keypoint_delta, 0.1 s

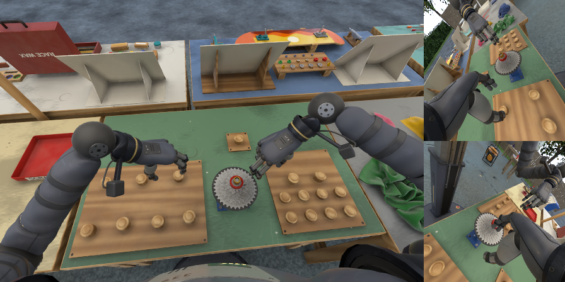R 167 508 254, -3 100 0, -91 -2 -42, 60, tips 15 9 124, 24 84 125, 6 84 125, -10 40 66, -21 39 59. L -124 496 236, 0 100 0, -93 0 -36, 60, tips 15 -9 124, 24 -84 125, 6 -84 125, -10 -41 66, -21 -39 60. Base. Head -5 55. Camera 720, 0 82 57, 100 0 0

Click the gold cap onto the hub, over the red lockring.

R545495509498499498506501502t500501500i500500500m500500500r500500500l500500500 L500500500495500498503500502t500500500i500500500m500500500l500500500 B500500500
